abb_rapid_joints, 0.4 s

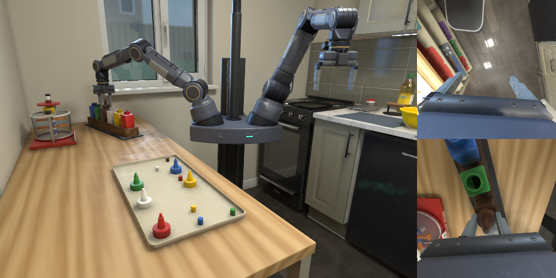R joints 102 36 -20 53 21 75 -153, -126 -742 143, 0 0 -100, -57 82 0, 40. L joints 0 10 -1 87 -20 83 1, 430 308 306, 0 0 -100, 0 100 0, 110. Torso joints 582. Base. Camera 1354 -133 395, -96 0 -29, 0 100 0
T_ROB_R: MoveAbsJ [102.2,35.6,-19.6,52.8,20.8,75.4,-153.4], vmax, fine, tool0;
T_ROB_R: g_MoveTo 39.8;
T_ROB_L: MoveAbsJ [0.4,10.2,-0.7,86.5,-20.1,83.3,1.3], vmax, fine, tool0;
T_ROB_L: g_MoveTo 110.0;
Set_torso [582.0];
Set_base [0.0,0.0,0.0];

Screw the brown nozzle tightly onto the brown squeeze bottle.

T_ROB_R: MoveAbsJ [98.2,36.6,-28.1,52.8,26.5,76.5,-104.9], vmax, fine, tool0;
T_ROB_R: g_MoveTo 30.7;
T_ROB_L: MoveAbsJ [0.3,10.2,-0.7,86.4,-20.1,83.5,1.3], vmax, fine, tool0;
Set_torso [581.1];
